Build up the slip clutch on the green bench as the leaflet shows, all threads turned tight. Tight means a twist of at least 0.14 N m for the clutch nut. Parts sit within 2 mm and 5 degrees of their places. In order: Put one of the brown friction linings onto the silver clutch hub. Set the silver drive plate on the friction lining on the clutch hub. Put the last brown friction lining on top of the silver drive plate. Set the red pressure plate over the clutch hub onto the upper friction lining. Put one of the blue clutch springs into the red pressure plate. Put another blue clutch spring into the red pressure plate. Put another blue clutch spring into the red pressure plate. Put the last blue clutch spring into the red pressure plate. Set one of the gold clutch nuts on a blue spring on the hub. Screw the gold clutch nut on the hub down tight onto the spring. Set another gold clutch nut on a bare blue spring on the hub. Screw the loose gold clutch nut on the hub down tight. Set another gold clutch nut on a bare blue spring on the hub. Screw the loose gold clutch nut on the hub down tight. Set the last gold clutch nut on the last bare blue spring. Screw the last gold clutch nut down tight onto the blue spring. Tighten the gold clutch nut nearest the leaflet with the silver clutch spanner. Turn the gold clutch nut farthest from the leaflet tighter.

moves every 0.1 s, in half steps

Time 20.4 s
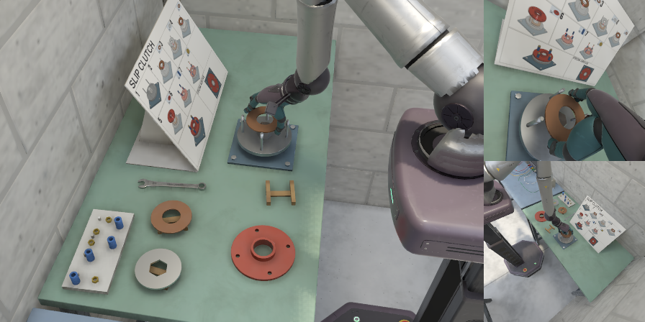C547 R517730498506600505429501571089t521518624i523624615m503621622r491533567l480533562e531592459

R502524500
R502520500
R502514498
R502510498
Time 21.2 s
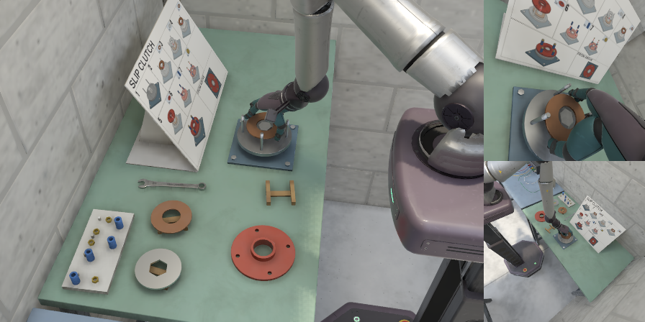C547 R517735499506600505429501570089t521518624i523624615m503621622r491533567l480533562e529597461

R502506498
R502506498
R502508498
R502510500
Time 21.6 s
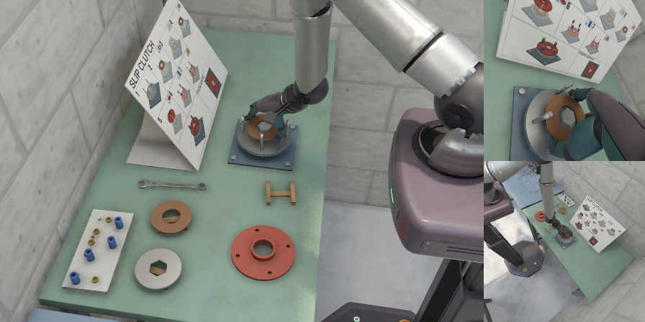C547 R517736499506600505429501570089t520519624i523624615m503621622r491533567l480533562e529598461

R502512500
R502514500
R502514498
R502512498
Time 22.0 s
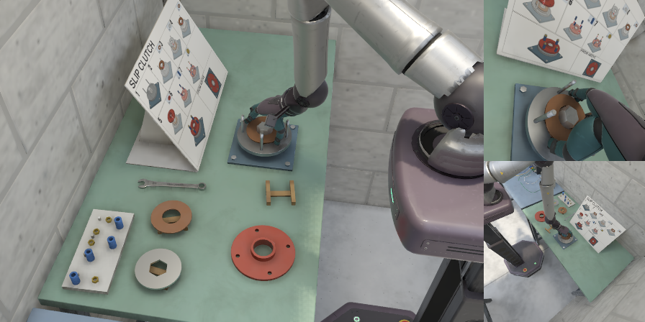C547 R517739499506600505429501571089t521519624i523624615m503621622r491533567l480533562e528601462

hold
hold
hold
Rt498492500i500502498m500506497
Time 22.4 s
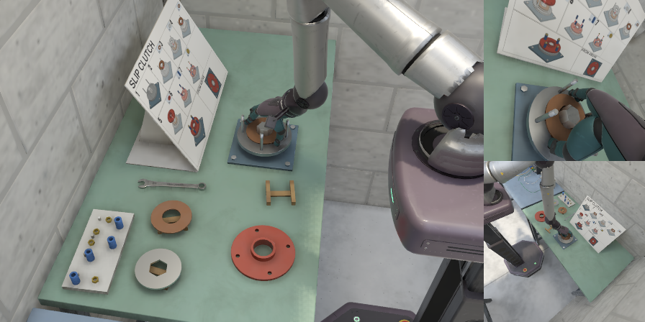C547 R517739499506600505429501570089t520519624i523624615m503622622r491533567l480533562e527602462

Rt497489500
Rt497488500m500506498
Rt499494500i501502498m500504498
Rm501502499
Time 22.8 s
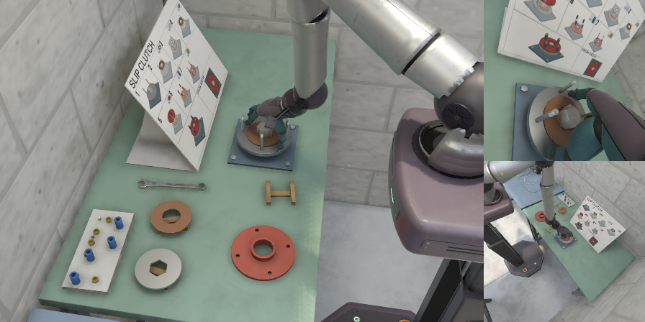C547 R517739498506600505429501570096t518508624i523622616m502628620r491533567l480533562e527602462

Ri500502499m501502500
Rm501501500
hold
Rt500501501i500502499
Ri500502499
Rt500500501
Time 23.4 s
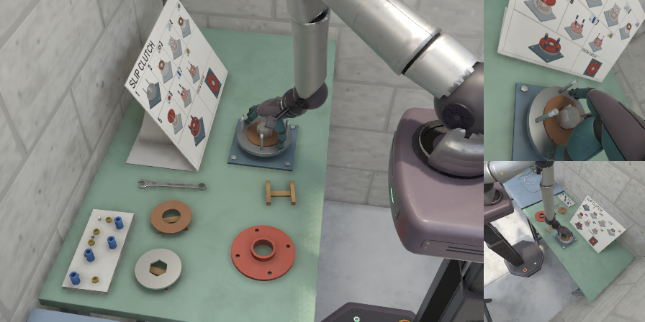C547 R517739498506600505429501570096t518508625i523624615m504629619r491533567l480533562e527602462

Rt500497500i500502498
Rt500496500i500502498
Rt500496500i500501499
Rt500496500i500500501m500494503
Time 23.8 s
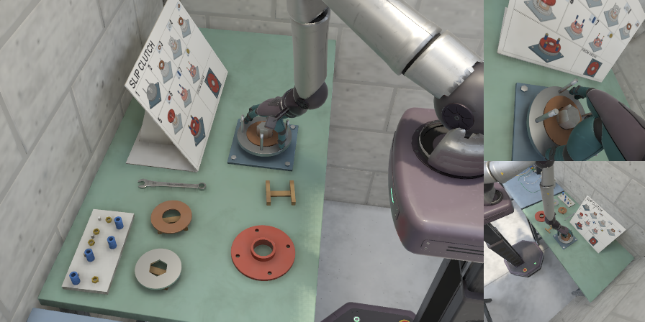C547 R517739498506600505429501570096t518505625i523626613m504629619r491533567l480533562e527602462

Ri500498502
Rt499497500i501500500
Rt499497500i501502499
Rt499497500i500502499
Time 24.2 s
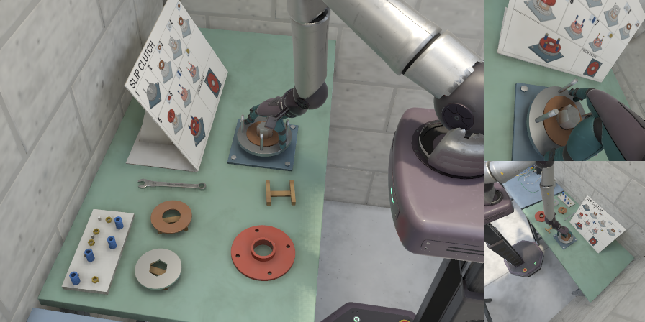C547 R517739498506600505429501570096t517501625i524625614m504624622r491533567l480533562e527602462

Rt500497500
Rt500496499i500501499
Rt500496499i500502498
hold
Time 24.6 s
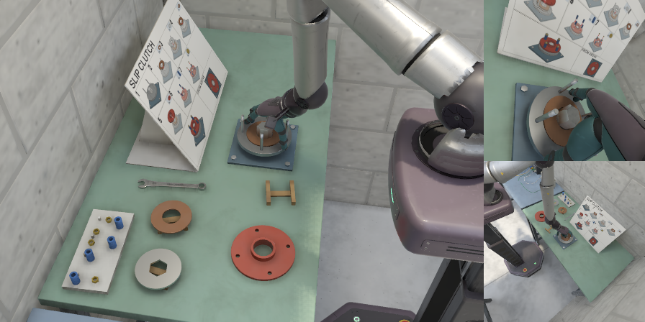C547 R517739498506600505429501570096t517497625i524625614m504624622r491533567l480533562e527602462

Rt500499500i500502498
hold
Ri500502498
Ri500502498
hold
R502494500i500502499
R502472500
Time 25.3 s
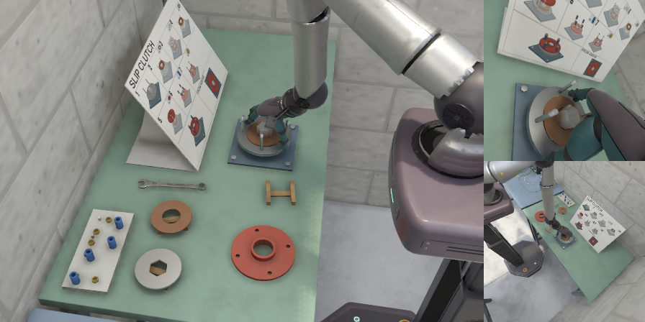C547 R517739499506600505429501570096t516495625i523623615m504624622r491533567l480533562e527602462

R499442496
R492408483501500504500i500502499
R482392463504496507500i500502499
R462414426511490522500
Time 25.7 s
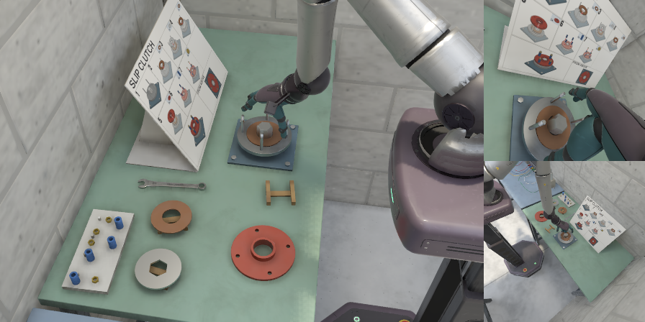C547 R515724495503600506428498570096t516495625i523626614m504624622r491533567l480533562e531590457

R442448394521484539500i501502499
R431480372526480546500
R428496364527480547500
R425506363518480537500i500502499
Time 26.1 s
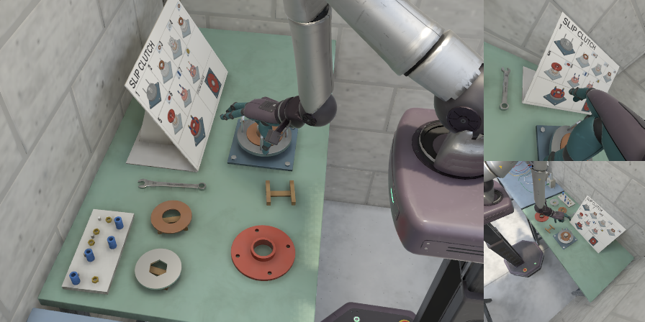C547 R502720475477596519425470559096t516495625i524626614m504624622r491533567l480533562e523591448

R423512363508482527500
R422518365499482516500
R420520366494482510500i500499501
R418522368491482506500
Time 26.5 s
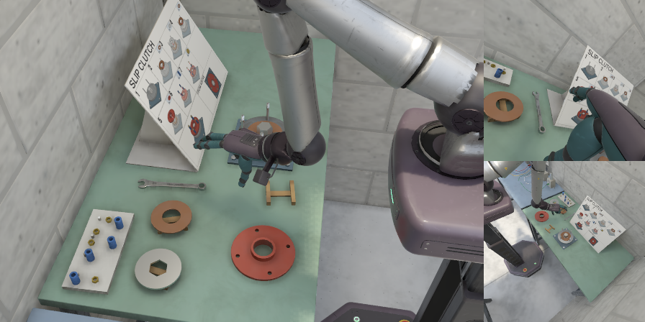C547 R487723452466593516422463551096t516495625i524628613m504624622r491533567l480533562e514599439

R418522368490482502500
R417524371491482496500i500501500
R415526371491482486500
R413530371492484471500i500502499
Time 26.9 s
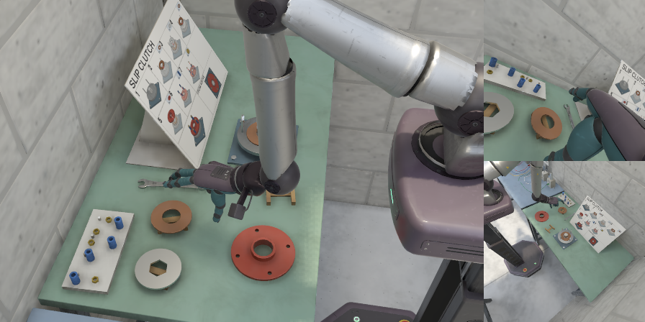C547 R475727432467594508417467545096t516495625i524627613m504624622r491533567l480533562e509601427

R413534373491484459500
R419534380489484451500
R425534391489484449500i500499501
R442534410492488461500
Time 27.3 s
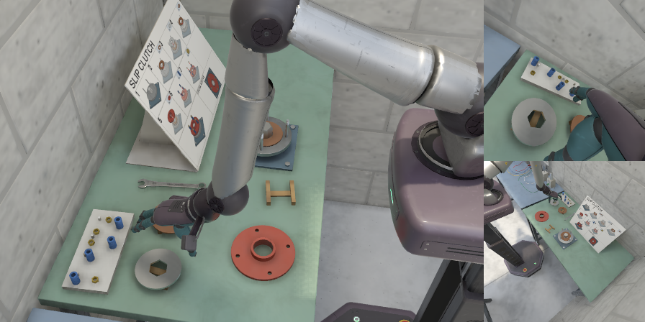C547 R460734410496600501407496538096t516495625i524628612m504624622r491533567l480533562e508598411

R456534430493492477500
R477526458i500501500
R490514484499498496500
hold
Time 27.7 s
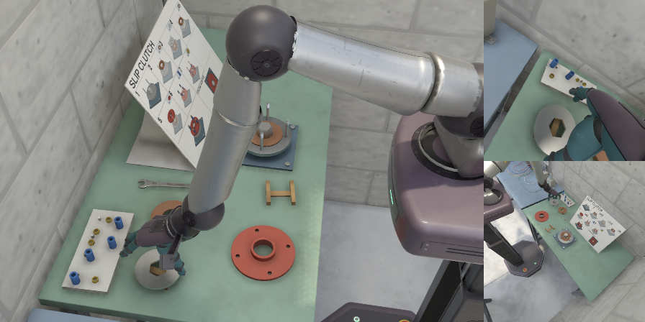C547 R455739402503600499406503535096t516495625i524627613m504624622r491533567l480533562e507602400

R502500502500500500500i500502499
hold
hold
Ri500499501
R505498503
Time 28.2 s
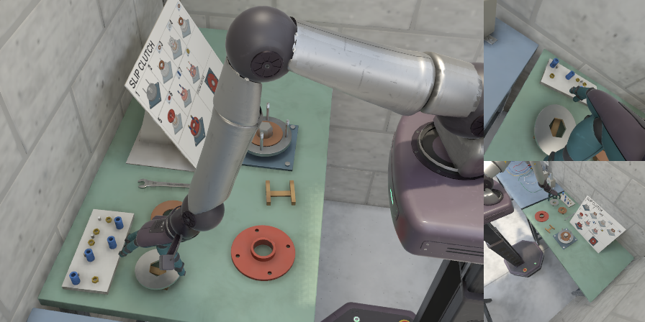C547 R455739402503600499406503535096t516495625i524628612m504624622r491533567l480533562e507602400

R505498505
R503498505i500501500
hold
hold
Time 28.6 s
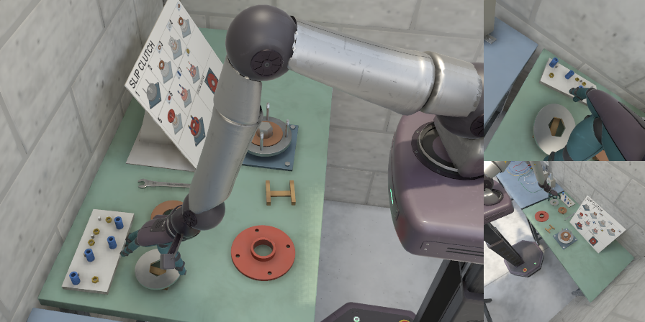C547 R456739402503600499407503535096t516495625i524627613m504624622r491533567l480533562e507602401

Ri500502499
hold
hold
R505504505500488500500t500501500i500499501
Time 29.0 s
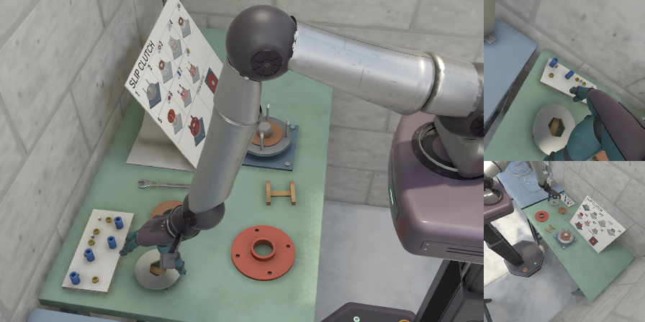C547 R456739402503600499406503535096t516495625i524628612m504624622r491533567l480533562e507602401

R508512507500476500500
R508524510500468500500
R508532509500470500500
R505540505500480500500
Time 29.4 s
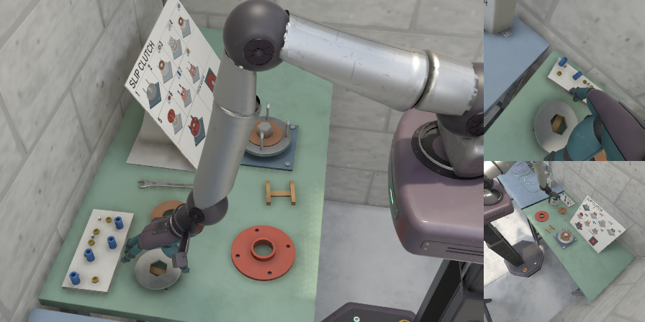C547 R457743404504600500402504519096t517497625i524627613m504624622r491533567l480533562e505605409

R505542503
R504530499498496500500
R502516502
hold
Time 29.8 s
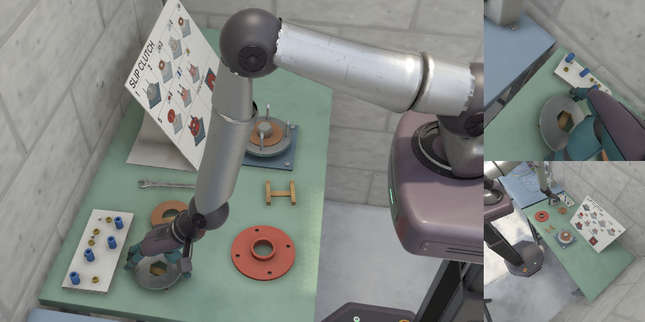C547 R457748404504600500401504516096t517497625i524627613m504624622r491533567l480533562e504610413

hold
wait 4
R500496500
hold
hold
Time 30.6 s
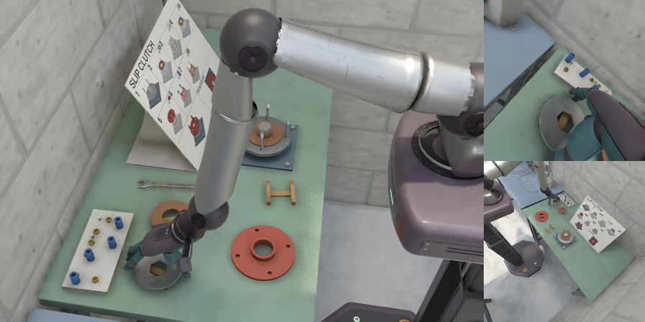C547 R457748404504600499401504516096t517497625i524627613m504624622r491533567l480533562e504610413

hold
Rt501509500m500494502
Rt503521501m500491503
Rt503521500m500491503
Rt503520499m500491502
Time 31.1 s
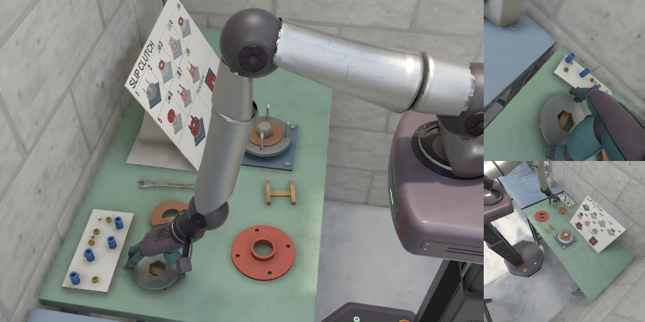C547 R457748404504600499401504516096t519510625i524627613m503618624r491533567l480533562e504610413

Rt502520498m500491503
Rt502520497
R502498502t500521497
Rt499521497
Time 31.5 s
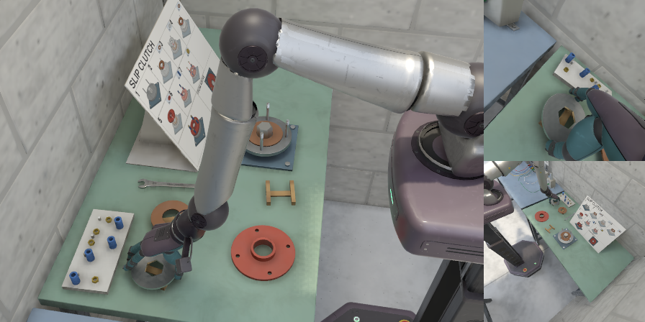C547 R457748404504600499401504516094t522516625i524627613m502622623r491533567l480533562e504611413

Rt498521496
Rt498521496
hold
hold
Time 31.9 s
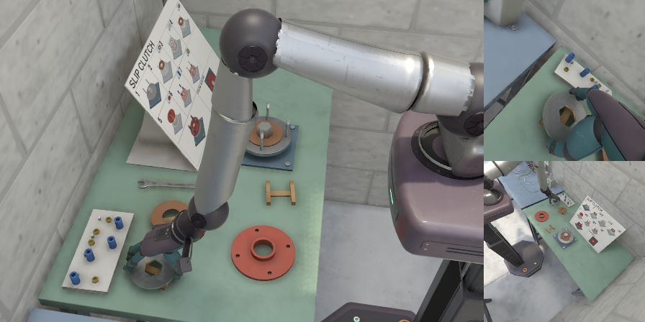C547 R457748404504600499401504516092t522518625i524627613m502625622r491533567l480533562e504611413

R508474510
R515454523501502504500
R533438548504508518500
R552436573505514534500
